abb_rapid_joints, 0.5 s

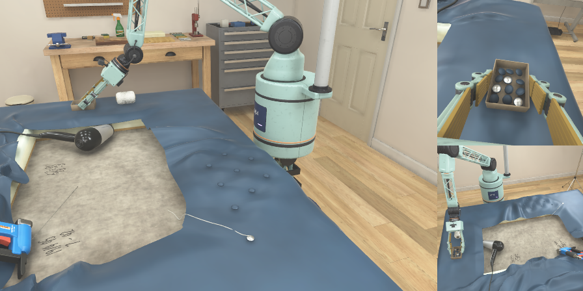R joints 32 54 113 147 37 10, 883 -397 856, 75 -8 -66, -11 -99 0, 78. Torso joints 149. Base. Camera 765 1291 1375, -29 -85 -44, -95 32 -1
MoveAbsJ [31.7,53.8,112.6,147.0,37.2,9.9], vmax, fine, tool0;
g_MoveTo 77.9;
Set_torso [149.0];
Set_base [0.0,0.0,0.0];

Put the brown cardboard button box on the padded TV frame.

MoveAbsJ [31.6,53.8,112.5,147.6,36.9,9.2], vmax, fine, tool0;
g_MoveTo 106.1;
Set_base [-0.1,0.2,0.0];
